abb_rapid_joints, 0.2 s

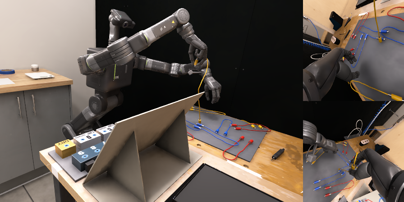R joints 112 20 -69 72 83 -86 39, 572 -34 1204, -5 16 -99, 95 31 0, 5, tips 16 35 124, 23 53 124, 6 57 126, -10 43 56, -22 42 51. L joints 84 31 -64 76 63 -71 0, 650 154 981, 12 16 -98, -80 61 0, 34, tips 15 -22 124, 24 -72 125, 7 -71 125, -10 -40 66, -22 -39 59. Torso joints 257. Base. Camera 809 -953 1292, -43 85 -32, 88 47 8
T_ROB_R: MoveAbsJ [112.1,20.3,-69.0,71.9,83.0,-85.6,38.6], vmax, fine, tool0;
T_ROB_R: g_MoveTo 5.3;
T_ROB_R: Set_thumb [15.9,35.0,124.0];
T_ROB_R: Set_index [23.0,53.4,124.5];
T_ROB_R: Set_middle [5.6,57.2,125.5];
T_ROB_R: Set_ring [-9.8,42.7,55.6];
T_ROB_R: Set_little [-22.0,42.1,51.1];
T_ROB_L: MoveAbsJ [83.8,30.6,-64.1,76.2,63.3,-70.9,0.4], vmax, fine, tool0;
T_ROB_L: g_MoveTo 33.9;
T_ROB_L: Set_thumb [14.6,-22.5,124.5];
T_ROB_L: Set_index [23.7,-71.6,125.3];
T_ROB_L: Set_middle [6.8,-71.2,125.2];
T_ROB_L: Set_ring [-9.8,-40.5,65.9];
T_ROB_L: Set_little [-21.5,-39.5,59.2];
Set_torso [256.6];
Set_base [0.0,0.0,0.0];

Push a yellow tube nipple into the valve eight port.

T_ROB_R: MoveAbsJ [112.0,21.0,-68.8,72.5,83.2,-85.9,38.4], vmax, fine, tool0;
T_ROB_R: g_MoveTo 0.0;
T_ROB_R: Set_thumb [16.0,44.5,121.1];
T_ROB_R: Set_index [22.3,50.4,123.4];
T_ROB_R: Set_middle [5.4,50.3,122.5];
T_ROB_R: Set_ring [-9.8,42.9,55.3];
T_ROB_R: Set_little [-21.7,42.1,51.2];
T_ROB_L: Set_thumb [14.8,-22.7,124.5];
T_ROB_L: Set_index [24.2,-71.4,125.2];
T_ROB_L: Set_middle [6.8,-71.3,125.1];
T_ROB_L: Set_ring [-9.9,-40.5,65.6];
T_ROB_L: Set_little [-20.9,-39.5,58.5];
Set_base [0.0,0.1,0.0];
